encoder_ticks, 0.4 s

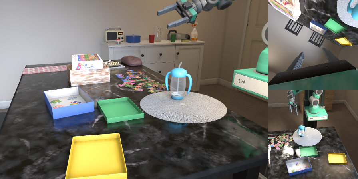R joints 80 -18 44 97 -73 11 104, 438 -314 375, 95 3 -32, -24 73 -64, 78. Torso joints 488. Camera 961 670 389, -34 -89 -31, -94 35 1
2960,1844,2544,3154,1220,2177,3230,78,488

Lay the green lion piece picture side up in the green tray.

2890,1843,2583,3117,1366,2253,2912,46,488
